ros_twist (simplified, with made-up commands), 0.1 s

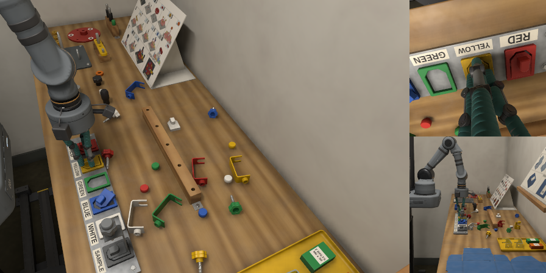R 308 111 34, 0 0 -100, -51 86 0, 17. Base. Camera 318 -529 672, 36 63 -69, 89 -46 4

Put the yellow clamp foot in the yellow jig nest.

twist: {linear: {x: 0.000, y: 0.000, z: 0.000}, angular: {x: 0.00, y: 0.00, z: 0.00}}
gripper: {position: 0.029}
cmd_vel: {linear: {x: 0.000, y: 0.000}, angular: {z: 0.00}}
